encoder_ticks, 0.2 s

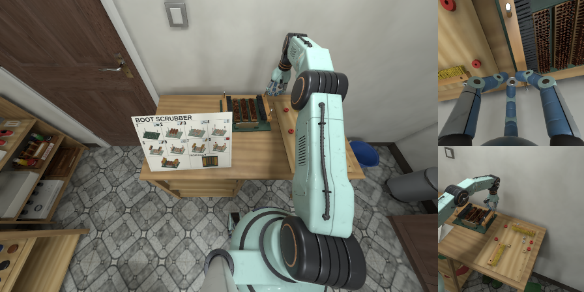R joints 8 62 38 1 74 -55, 685 -98 157, 1 0 -100, 69 73 0, 16, tips 0 -14 146, 15 8 146, -15 8 146. Torso joints 308. Base. Head 0 62. Camera 34 210 741, 47 0 -88, 0 -100 0
2139,2755,2479,2057,2893,1424,16,0,-14,146,15,8,146,-15,8,146,308,0,0,2048,2049,2754

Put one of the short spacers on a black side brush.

2111,2751,2468,2054,2902,1459,2,0,-8,144,7,4,142,-7,4,142,308,0,0,2048,2049,2753
